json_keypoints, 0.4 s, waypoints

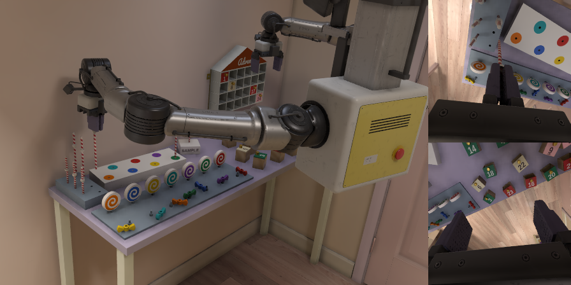R 544 -58 348, 0 0 -100, 0 -100 0, 94. L 460 629 236, 3 4 -100, 43 -90 -3, 5. Base. Camera -780 969 764, 78 -48 -41, -50 -86 7
{"right": {"points": [544.3, -58.4, 468.1, 544.3, -1.4, 348.2, 544.3, -115.4, 348.1]}, "left": {"points": [457.2, 623.9, 356.0, 465.8, 617.7, 235.8, 455.0, 640.2, 236.5]}, "base": [0.0, 0.0, 0.000]}

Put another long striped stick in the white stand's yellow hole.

{"right": {"points": [544.3, -58.7, 468.1, 544.3, -1.7, 348.1, 544.3, -115.7, 348.1]}, "left": {"points": [486.8, 501.2, 378.9, 499.1, 500.1, 258.9, 478.8, 515.4, 259.3]}, "base": [-0.1, -0.1, 0.000]}
